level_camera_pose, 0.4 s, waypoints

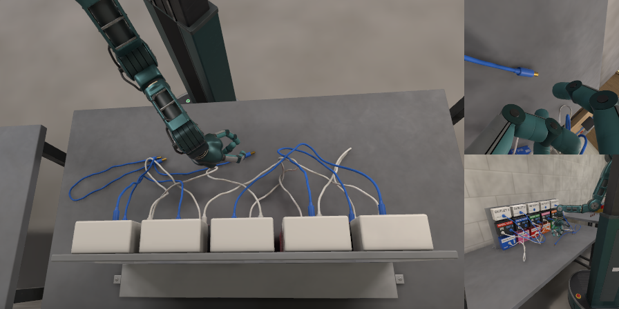R -97 960 346, 62 74 27, 68 -67 29, 34, tips 0 29 106, 20 12 153, -20 12 152. Base. Camera 1799, -11 94 32, 99 11 0
R476740336562574527568433529034t500500500i500500500m500500500 B500500500

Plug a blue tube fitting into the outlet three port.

R479757337563573525568432527035
